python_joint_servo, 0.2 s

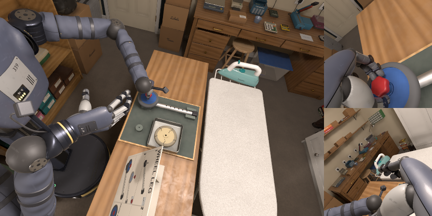R joints 40 27 -7 136 -113 76 -96, 440 -60 491, -2 96 -27, 100 4 7, 96, tips 15 -12 123, 21 106 124, 4 106 125, -13 107 122, -28 104 102. L joints 77 33 -99 90 58 -105 145, 543 250 109, 0 0 -100, -7 -100 0, 34, tips 15 -22 124, 24 -71 125, 6 -72 125, -10 -40 66, -22 -39 60. Torso joints 796. Camera 576 -346 888, 5 55 -83, 99 8 11
right.servo_j([0.694, 0.476, -0.116, 2.365, -1.970, 1.319, -1.673])
right.gripper.move(0.096)
right.move_thumb(0.015, -0.012, 0.123)
right.move_index(0.021, 0.106, 0.124)
right.move_middle(0.004, 0.106, 0.125)
right.move_ring(-0.013, 0.107, 0.122)
right.move_little(-0.028, 0.104, 0.102)
left.servo_j([1.351, 0.585, -1.724, 1.568, 1.013, -1.833, 2.524])
left.gripper.move(0.034)
left.move_thumb(0.015, -0.022, 0.124)
left.move_index(0.024, -0.071, 0.125)
left.move_middle(0.006, -0.072, 0.125)
left.move_ring(-0.010, -0.040, 0.066)
left.move_little(-0.022, -0.039, 0.060)
torso.move(0.796)

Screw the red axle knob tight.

left.servo_j([1.359, 0.604, -1.742, 1.607, 0.977, -1.799, 2.464])
left.gripper.move(0.014)
left.move_thumb(0.019, -0.057, 0.111)
left.move_index(0.022, -0.055, 0.120)
left.move_middle(0.006, -0.055, 0.119)
left.move_ring(-0.010, -0.040, 0.063)
left.move_little(-0.021, -0.039, 0.057)
